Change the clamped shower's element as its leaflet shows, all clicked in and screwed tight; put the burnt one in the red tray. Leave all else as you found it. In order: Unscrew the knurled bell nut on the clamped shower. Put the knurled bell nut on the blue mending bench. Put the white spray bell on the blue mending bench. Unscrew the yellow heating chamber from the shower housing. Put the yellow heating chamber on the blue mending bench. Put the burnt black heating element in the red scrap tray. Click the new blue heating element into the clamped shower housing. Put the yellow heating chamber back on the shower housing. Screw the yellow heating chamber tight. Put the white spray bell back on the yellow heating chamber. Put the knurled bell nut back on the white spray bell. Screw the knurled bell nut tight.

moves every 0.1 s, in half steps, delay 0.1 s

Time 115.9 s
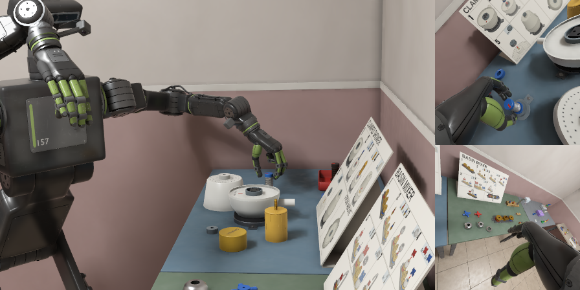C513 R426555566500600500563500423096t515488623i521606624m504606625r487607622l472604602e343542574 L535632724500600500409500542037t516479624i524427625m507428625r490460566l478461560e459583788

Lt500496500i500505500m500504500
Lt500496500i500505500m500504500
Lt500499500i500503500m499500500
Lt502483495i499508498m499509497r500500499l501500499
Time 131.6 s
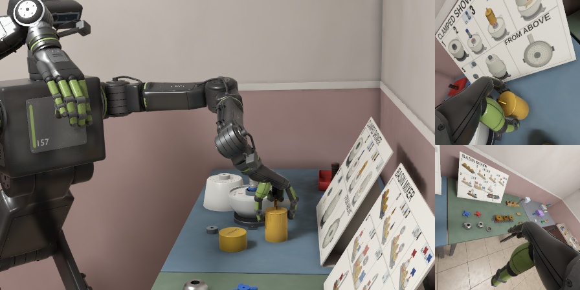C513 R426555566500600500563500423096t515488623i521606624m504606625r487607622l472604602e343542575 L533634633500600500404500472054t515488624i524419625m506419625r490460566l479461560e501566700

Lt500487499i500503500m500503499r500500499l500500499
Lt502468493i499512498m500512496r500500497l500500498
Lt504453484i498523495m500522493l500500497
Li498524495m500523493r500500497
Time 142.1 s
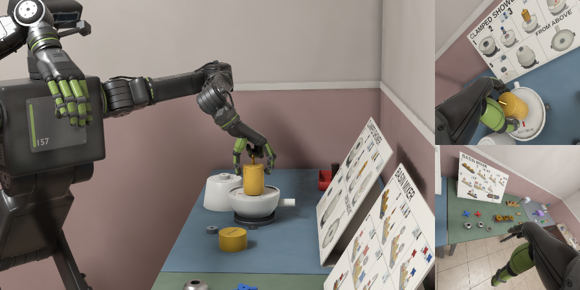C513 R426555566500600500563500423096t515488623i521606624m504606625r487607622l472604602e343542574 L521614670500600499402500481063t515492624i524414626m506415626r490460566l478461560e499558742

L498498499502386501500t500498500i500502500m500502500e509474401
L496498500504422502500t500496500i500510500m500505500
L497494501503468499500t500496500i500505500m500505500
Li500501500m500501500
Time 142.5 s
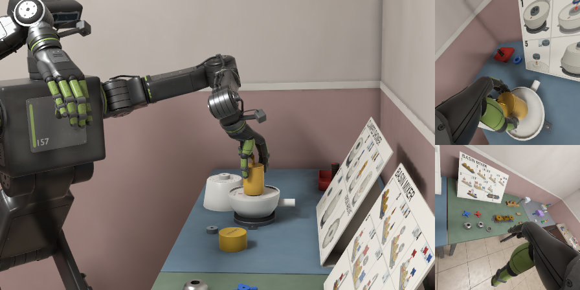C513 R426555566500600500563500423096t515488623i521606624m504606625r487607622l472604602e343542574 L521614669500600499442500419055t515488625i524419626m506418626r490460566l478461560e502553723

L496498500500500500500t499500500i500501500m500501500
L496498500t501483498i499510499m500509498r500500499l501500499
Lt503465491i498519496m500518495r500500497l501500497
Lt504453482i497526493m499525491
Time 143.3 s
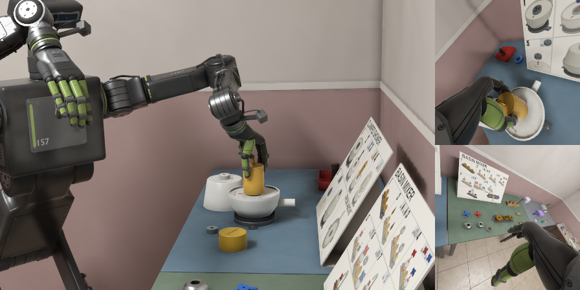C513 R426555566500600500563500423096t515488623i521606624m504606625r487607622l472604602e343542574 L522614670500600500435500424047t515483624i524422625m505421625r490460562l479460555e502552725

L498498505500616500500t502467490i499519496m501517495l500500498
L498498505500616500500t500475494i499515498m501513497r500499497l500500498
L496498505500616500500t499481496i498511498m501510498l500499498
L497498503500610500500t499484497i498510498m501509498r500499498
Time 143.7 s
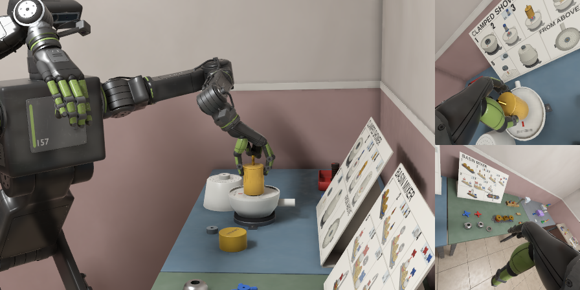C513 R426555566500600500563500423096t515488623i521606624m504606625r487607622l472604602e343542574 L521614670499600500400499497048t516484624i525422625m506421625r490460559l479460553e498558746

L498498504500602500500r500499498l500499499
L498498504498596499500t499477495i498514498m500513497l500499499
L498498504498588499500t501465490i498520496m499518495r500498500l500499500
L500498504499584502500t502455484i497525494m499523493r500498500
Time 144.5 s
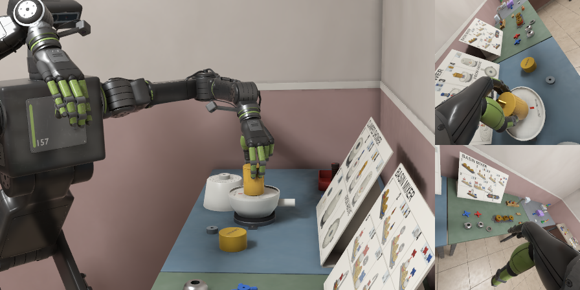C513 R426555566500600500563500423096t515488623i521606624m504606625r487607622l472604602e343542574 L521614670500600500480500598047t516484624i525422625m505421625r490457556l478458551e489568763

L504498502500594500500t500470492i498517497m501515496
L504498502501600503500t499476495i498514498m500513497r499500499
L502498501501606503500t499479496i498512498m500511497e539476406
L503500499500614500500t498482497m500511498
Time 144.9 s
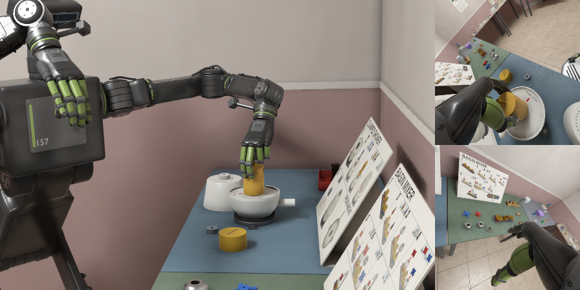C513 R426555566500600500563500423096t515488623i521606624m504606625r487607622l472604602e343542574 L521614670500600500547500588048t516484624i525422625m506420625r490457556l478458550e496564752

L503500499500616500500t499479496i498513498m500512497e528478388
L503500499502618501500t499472493i498517497m500516496l501500501
L503498499502618501500t501461488i497523495m500521494e512484389
L503498499502596501500t502457485i497525494m500523493
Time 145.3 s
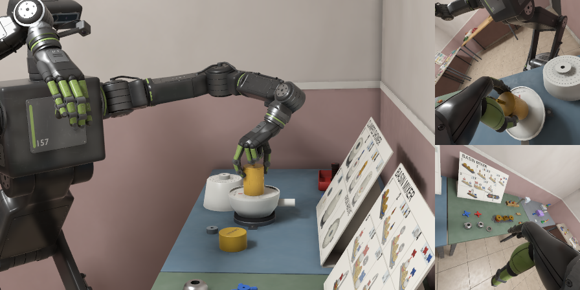C513 R426555566500600500563500423096t515488623i521606624m504606625r487607622l472604602e343542575 L522614671500600499598500522048t515484624i525422625m506420625r489457556l478458551e502560730

L501498498502548501500
Lt503460486i497524494
Lt503463488i496522495m500521494
L500498500501500498500t502468491i497519496m500518495
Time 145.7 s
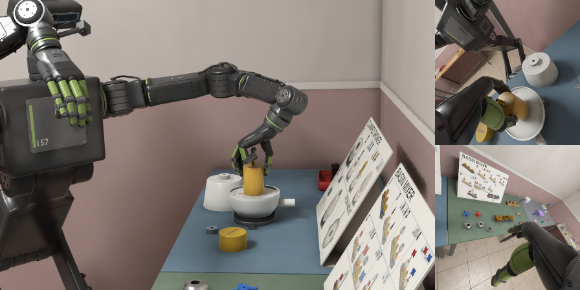C513 R426555566500600500563500423096t515488623i521606624m504606625r487607622l472604602e343542574 L522614670499600500598501479047t514483624i525422625m506420625r489457556l478458551e503559720

Lt502473493i497517497m500516496
Lt502476495i497515498m500514497
Lt501486498i498509499m500508499
Lt500498500i500501500m500501500
Lt500502500i500498500m500498500
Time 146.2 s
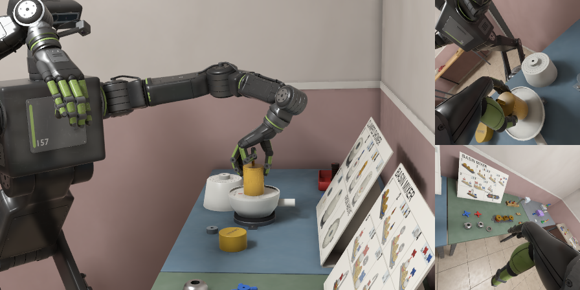C513 R426555566500600500563500423096t515488623i521606624m504606625r487607622l472604602e343542574 L522614670500600500598500478049t514484624i524421626m506419626r489457556l478458551e503559720

Lt500503500i500497500m500497500
Lt500509500i500494500m500494500r500501502l500501501
L498498499t500506500i499495500r500502504l500502504
Lt501503500m500498500r501503505l500501503
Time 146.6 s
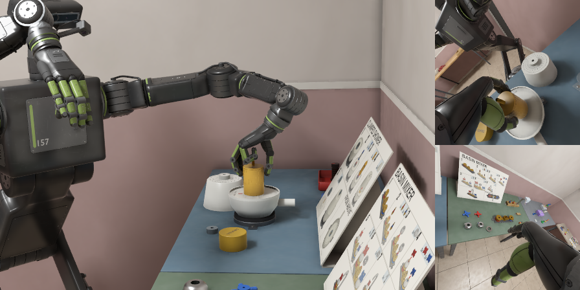C513 R426555566500600500563500423096t515488623i521606624m504606625r487607622l472604602e343542574 L522614670500600500598500478058t514488624i525417626m506415626r489457556l478459551e503559720

Lt501499500i499502500m500503500r500501506l501501505
Lm500504500
Lr500500504l501501504
L497498501500478500500t500502500i500499500m500499500l500500502
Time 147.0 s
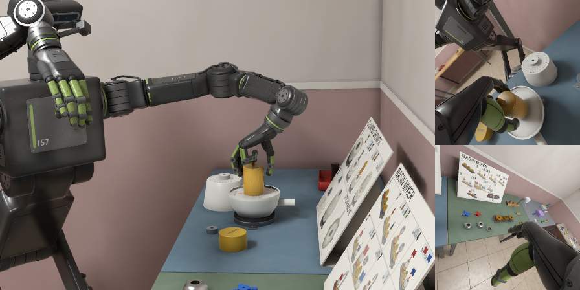C513 R426555566500600500563500423096t515488623i521606624m504606625r487607622l472604602e343542575 L522615670500600500598500478060t515491624i524416626m506415626r490459563l478461557e503559720

L497498501500432500500l500500502e499504546
L497496503500398500500r500500501
L497494503498386499500i500499500
L495496502498384499500e475510611
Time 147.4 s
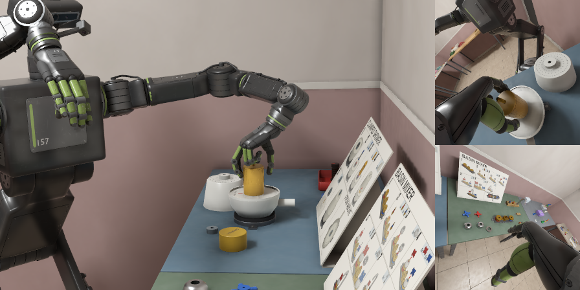C513 R426555566500600500563500423096t515488623i521606624m504606625r487607622l472604602e343542574 L522615670500600501598500521063t515492624i524415626m506414626r490460566l478461560e502559729

L495496502498382499500
L494496499498386499500
L496496498498394499500
L496496498498402499500
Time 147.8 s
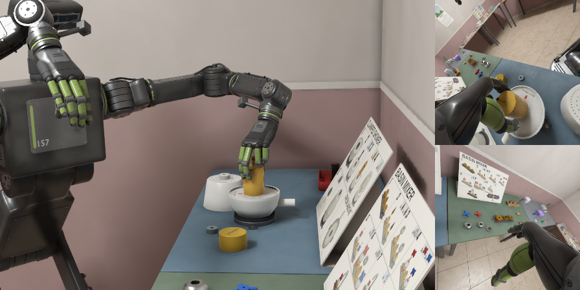C513 R426555566500600500563500423096t515488623i521606624m504606625r487607622l472604602e343542575 L522615671500600501548499588063t515492624i524414626m506414626r490460566l478461560e496563752

L496496500498408499500
L496496500498414499500
L494496499498416499500
L494498499498418499500
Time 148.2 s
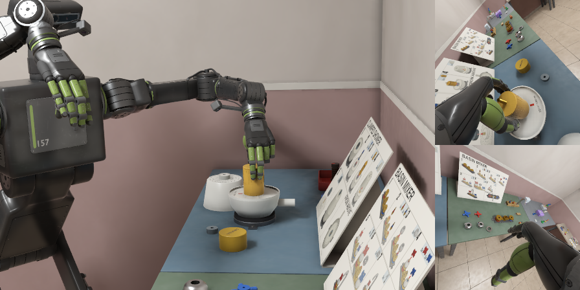C513 R426555566500600500563500423096t515488623i521606624m504606625r487607622l472604602e343542575 L522614671500600501480499598063t515492624i524414626m506414626r490460566l478461560e490568763

L496496500500418500500
L497496501500414500500
L498498499500408500500e522474460
L498498499500402500500
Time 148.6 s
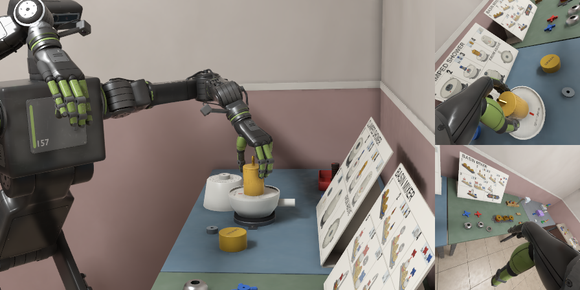C513 R426555566500600500563500423096t515488623i521606624m504606625r487607622l472604602e343542575 L521614671500600500427500569063t515492624i524414626m506414626r490460566l478461560e490568763

L499496497501394498500e541456413
L499498497503386499500
L499496497503384499500e535452386
L498498499502384501500t500499500i500499500
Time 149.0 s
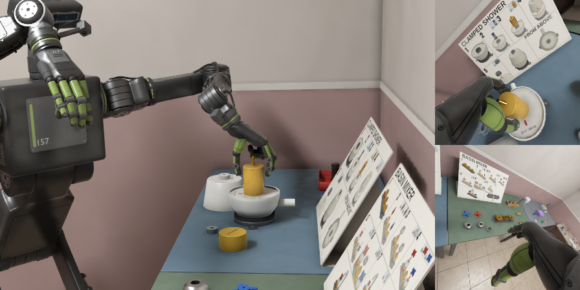C513 R426555566500600500563500423096t515488623i521606624m504606625r487607622l472604602e343542574 L521614670500600499400500498063t515492624i524414626m506414626r490460566l478461560e498560747

L498496499503382499500t500490500i500504500m500505499r500500499l501500499
L496498500502390501500t500495500m500505500r500501500l501500500e507476405
L496498500502432501500t500490500i500511500m500511500r500501500
L497494501502474501500t500497500i500510500m500505500
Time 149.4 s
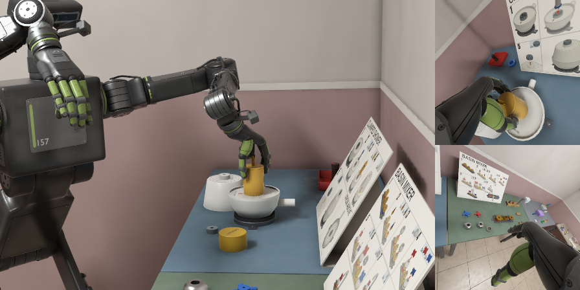C513 R426555566500600500563500423096t515488623i521606624m504606625r487607622l472604602e343542574 L521615670500600499435499424054t515486624i524417626m506418625r490460566l479461559e502554725

Lt500501500i500501500m500502500r500499500
Lt501481496i499507498m500509497r500499498l500500499
Lt503462489i498516496m499518494r500500497l500500497
L496498500500508500500t505451481i497524494m499524491r500500497
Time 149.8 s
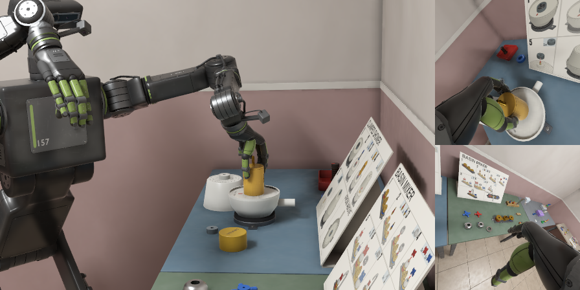C513 R426555566500600500563500423096t515488623i521606624m504606625r487607622l472604602e343542575 L522614670500600500444500417050t515485624i524421626m507420626r490460566l479461559e502553723

L497498501500548500500t505454482r500500497l501500497e498496530
L498496504500592500500t505453481i497526494m500526491r500500497
L498496505500612500500r500500497l501499498
L498498505500616500500t504455482i498525494m500525492r500500497l500500498
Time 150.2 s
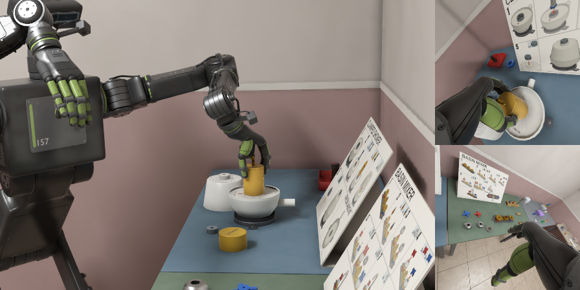C513 R426555566500600500563500423096t515488623i521606624m504606625r487607622l472604602e343542574 L521614670499600500419500441047t516483624i524422625m505421625r490460562l479461556e501553730

L498498504500616500500t502459486i498522496m500522494l500500498
L498498504500614500500t500464489i498519497m500519495r500499497l500500498
L498498504498610499500t499468491i497517497m500517495l500499498
L498498504498602499500t499472493i498516497m501516496
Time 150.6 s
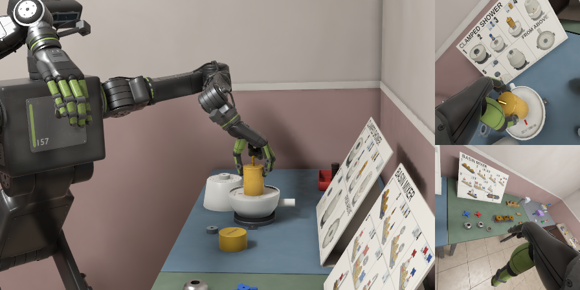C513 R426555566500600500563500423096t515488623i521606624m504606625r487607622l472604602e343542574 L521615670499600501403499522047t517483624i525421625m505421625r490460558l479460553e495562752

L499498502498594499500t499474494i498515498m501515497r499499499l500499499
L501498503499588502500t499474494l500499499
L501498503499584502500t500468491i498516497m500517495r500499499
L501498503497582501500t501464489i498519496m500520494r500498499
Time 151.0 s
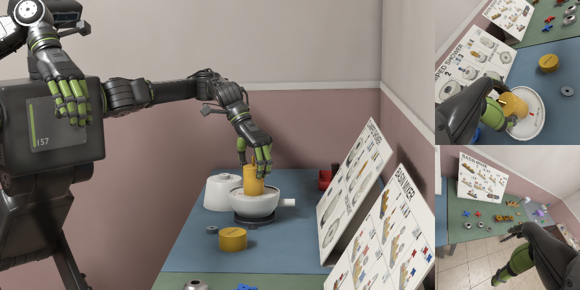C513 R426555566500600500563500423096t515488623i521606624m504606625r487607622l472604602e343542574 L521615670500600501441499581048t516484624i525422626m506420626r490459557l478459551e489568764

L501498503497582501500t502460487i497521496m500521494
L502498501500582500500t502458486i497522495m499522493
L502498501502588501500m499522493
L502498501501594503500t502459486i497521495
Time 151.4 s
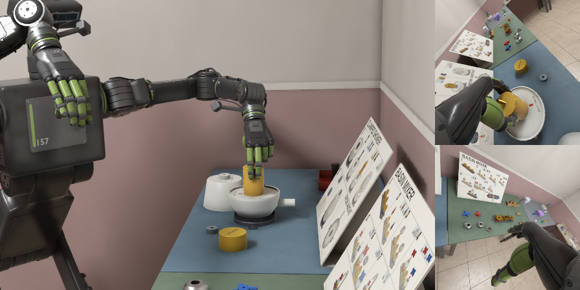C513 R426555566500600500563500423096t515488623i521606624m504606625r487607622l472604602e343542574 L521615670501600500499500600047t515484624i525422625m506421625r490457556l478459551e491567762

L503500499499602502500t502461488i497520496m500521494
L503500499499610502500t501463488i497519496m500520494e538478403
L503500499500616500500t501465490m500519495
L503500499500616500500t501466490i498518497m500518495e529482386
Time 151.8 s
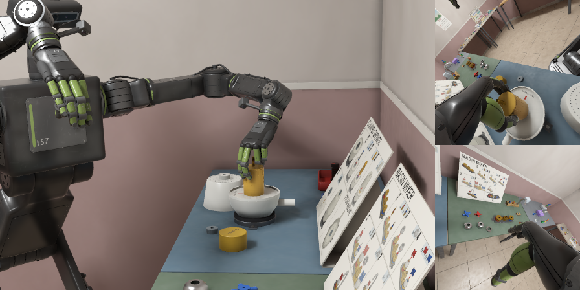C513 R426555566500600500563500423096t515488623i521606624m504606625r487607622l472604602e343542574 L521615671500600500568500574047t515484624i524422625m506421625r490457556l478459551e498563746

L503500499502600501500t500467491
L503500499502580501500e510486419
L500498500502564501500t497466490i498520496
L501498503502560501500t495464489i498521496m501520495
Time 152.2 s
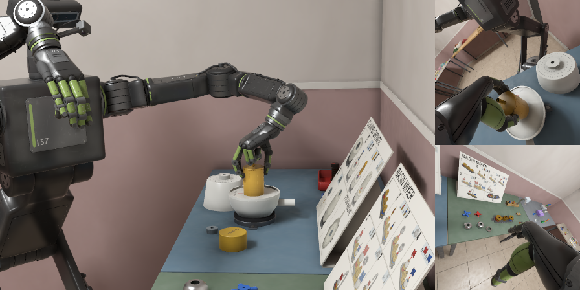C513 R426555566500600500563500423096t515488623i521606624m504606625r487607622l472604602e343542574 L522615670500600499600500510047t519483624i524421626m505421625r490457556l478459551e503559727

L501500503502546501500t491463488i499523495m501520494
Lt486462487i500524495
Lt482463487i500525495
Lt479464487
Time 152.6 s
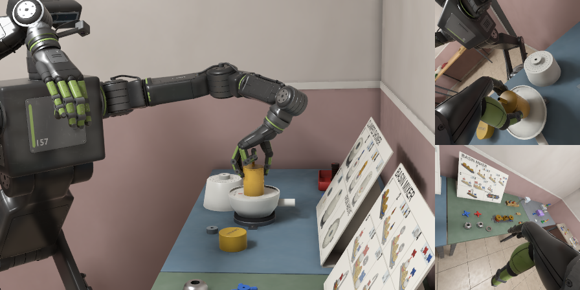C513 R426555565500600500563500423096t515488623i521606624m504606625r487607622l472604602e343542574 L522615669500600499598500481045t529481624i522420626m504423625r490457556l478459551e503559720

Lt481465488i500523495m502517494
Lt491483497i501511499m501508498
L501498507t501500500i501500500m501500500
Lt500503500i501498500m501498500
Lt500505500i500497500m501496500
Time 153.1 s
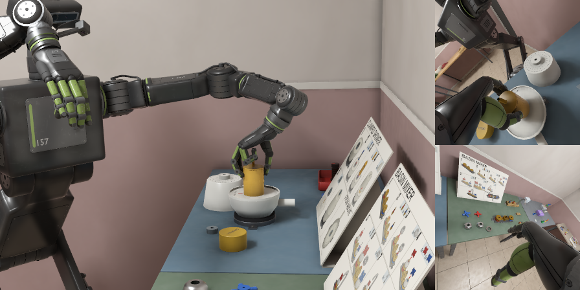C513 R426555566500600500563500423096t515488623i521606624m504606625r487607622l472604602e343542574 L522615669500600499598500481047t530481624i521418626m503422626r490457556l478459551e503559720

Lt495513500i501491500m501492500r500502502l500501501
Lt491510501i502491500m502492500r500501504l500501503
L497498501500502500500t490506500i502497499m503494499r500503505l501503504
Lt492501500i501504500m502500500r500501506l501501505
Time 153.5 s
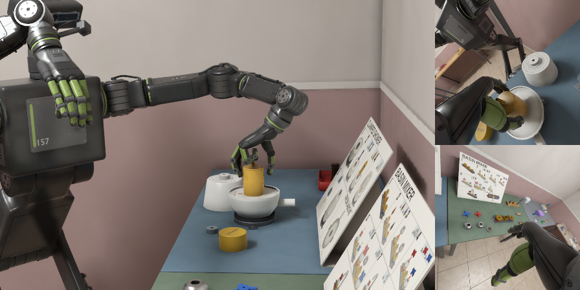C513 R426555566500600500563500423096t515488623i521606624m504606625r487607622l472604602e343542574 L522615670500600500598500479066t525492624i522409626m504413626r490458558l478459552e503559720

L496484498t495499500i501505500m501502500
L497466501t496498500i501502500m500501500r500500504l500500504
L496440505501496498500t498489500i500511500m500511500r500500503e497474503
L491416509501486498500t499493500i500503500m500504500r500500501e493464516
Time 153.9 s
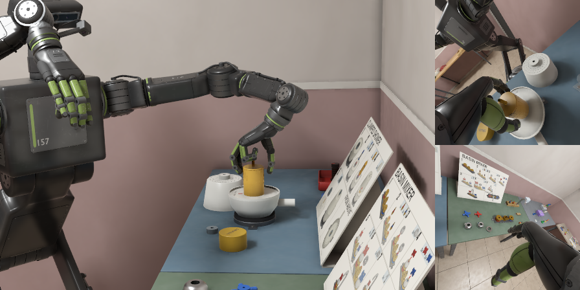C513 R426555566500600500563500423096t515488623i521606624m504606625r487607622l472604602e343542574 L522612670500600500598500479064t516493625i524413625m506413625r490460564l479461558e503558720

L481424529500458500500t501477497i499511499m500511498r500500498l500499498
L469454556500422500500t500497500i500504500m500504500r500500501l501500500
L463482573500400500500t501488498i500509500m500509499r499500500l501500500
L459496578499392502500t499507501i501500501m500500501r500500501l500500502
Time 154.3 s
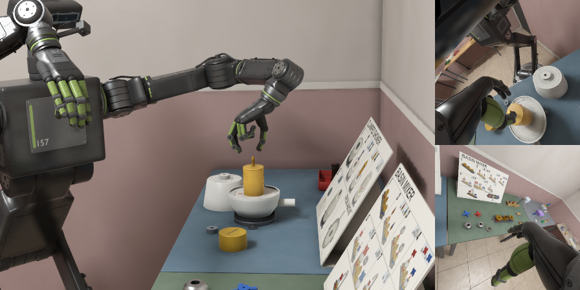C513 R426555565500600500563500423096t515488623i521606624m504606625r487607622l472604602e343542575 L519598676501600500600499510037t516475624i523424625m506424625r490460565l479461558e501554734

L458510575499392502500i500499500l500500501
L459526574500392500500r500500501
L458546569498394499500e396602627
L459564567498400499500e384600604
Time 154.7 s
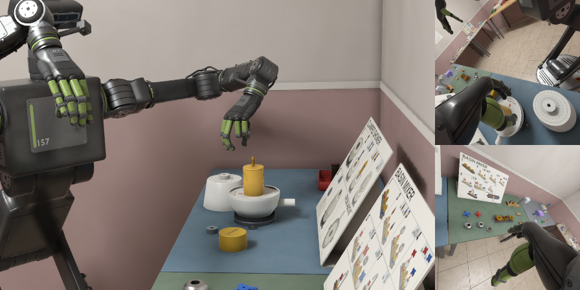C513 R426555566500600500563500423096t515488623i521606624m504606625r487607622l472604602e343542575 L510601693500600501562499578042t515481624i523424625m506424625r490460566l479461560e487570767

L465568559499414502500e386582579
L472562549499430502500e398556558
L480546530500454500500e427534536
L489530515500478500500
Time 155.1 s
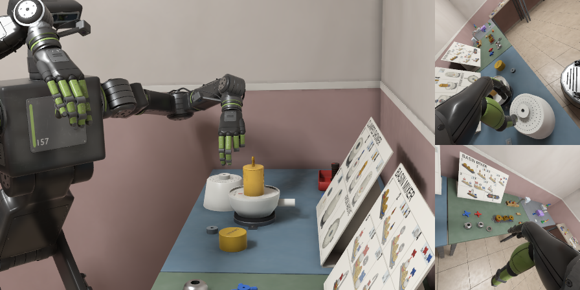C513 R426555566500600500563500423096t515488623i521606624m504606625r487607622l472604602e343542574 L503615705500600500502500600043t515482624i523424625m506424625r490460566l479461560e463587785

L497516503
L500508500500498500500
L500504500
hold
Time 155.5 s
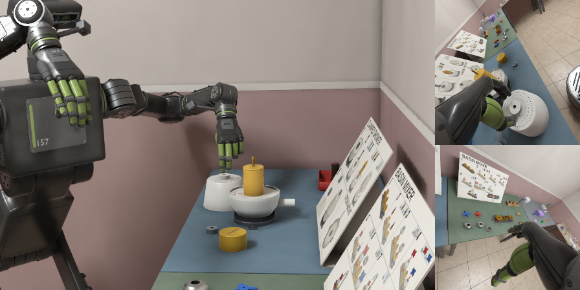C513 R426555566500600500563500423096t515488623i521606624m504606625r487607622l472604602e343542574 L502620707500600500491500600043t515482624i523424625m506424625r490460566l479461560e457589787

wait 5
L496498498
hold
L496498498
hold
hold
L497512501
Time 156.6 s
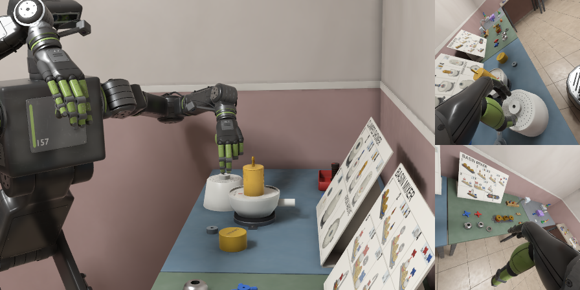C513 R426555566500600500563500423096t515488623i521606624m504606625r487607622l472604602e343542575 L502620707500600500491500600043t515482624i523424625m506424625r490460566l479461560e457589787

L497524501
L497524503
L495518502
L497510501
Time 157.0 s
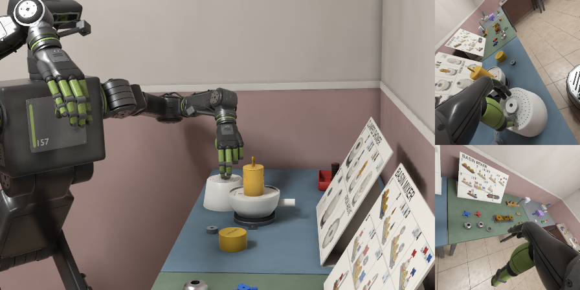C513 R426555566500600500563500423096t515488623i521606624m504606625r487607622l472604602e343542575 L502624707500600500491500600043t515482624i523424625m506424625r490460566l479461560e456590788

L498502499
hold
Lt500494500i500505500m500505500
hold
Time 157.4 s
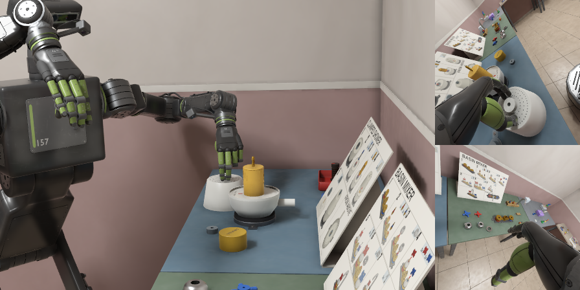C513 R426555566500600500563500423096t515488623i521606624m504606625r487607622l472604602e343542574 L502626708500600500491500600043t515482624i523424625m506424625r490460566l479461560e455590788

Lt500494500i500505500m500505500
Lt500494500i500505500m500505500
Lt500494500
Lt501491498i500504499m500504498r500500499
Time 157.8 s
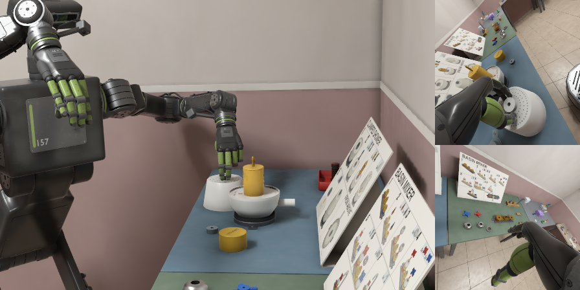C513 R426555566500600500563500423096t515488623i521606624m504606625r487607622l472604602e343542574 L502626708500600500491500600032t515477625i523430626m506430626r490460566l479461560e455590788

Lt502475491i499512496m500511495r500500497l500500498
Lt504464484i498518494m499517492l501500497
Lt503471489i498515496m499514495r500500497
Lt503477492i498514496m500512496r500500497l501499497
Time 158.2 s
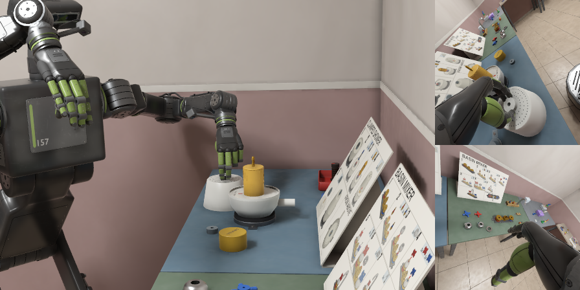C513 R426555566500600500563500423096t515488623i521606624m504606625r487607622l472604602e343542574 L502626708500600500491500600024t515472623i524432625m506433624r490460563l479461557e455590788

Lt502480494i498512497m500510497r500500497
Lt502483495i499510498m500509497r500500497l500500498
Lt502485496i499509498m500508498r500499497l500500498
L498496499t502483495i499510497m500509497l500500498
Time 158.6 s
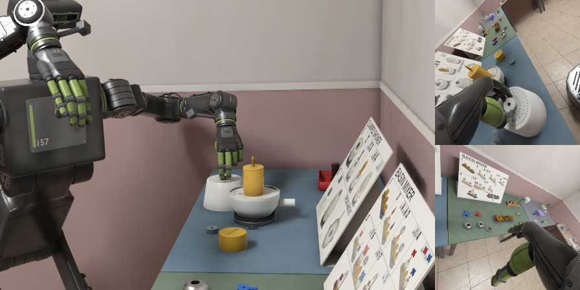C513 R426555566500600500563500423096t515488623i521606624m504606625r487607622l472604602e343542574 L502626708500600500491500600025t515472624i524432625m506433625r490460560l479460555e455590788

L498486499t502478493i498512497m500511496r500499498l500499498
L498468499t502481494i498511497m500509497r500499498l500499498e506502496
L499440497t501485496i499508498m500507498e514498493
L500416496500496500500r500499499l500499499e527486488
